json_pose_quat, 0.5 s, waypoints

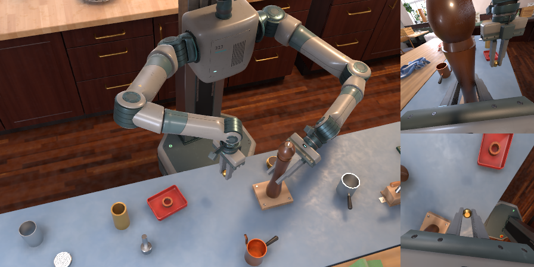R 564 -255 107, 0 0 -100, -99 -14 0, 24. L 681 -121 157, 12 -88 -46, -99 -14 0, 39. Base. Camera 1253 -767 1426, -54 31 -79, 46 89 3
{"right": {"position": [0.564, -0.255, 0.107], "rotation": [0.001, -0.756, 0.654, 0.000], "gripper": 0.024}, "left": {"position": [0.681, -0.121, 0.157], "rotation": [0.340, 0.643, -0.562, 0.393], "gripper": 0.039}, "base": [0.000, 0.000, 0.000]}

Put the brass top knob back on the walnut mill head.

{"right": {"position": [0.593, -0.216, 0.238], "rotation": [0.001, -0.924, 0.382, 0.001], "gripper": 0.014}, "left": {"position": [0.682, -0.121, 0.156], "rotation": [0.341, 0.643, -0.562, 0.394], "gripper": 0.080}}
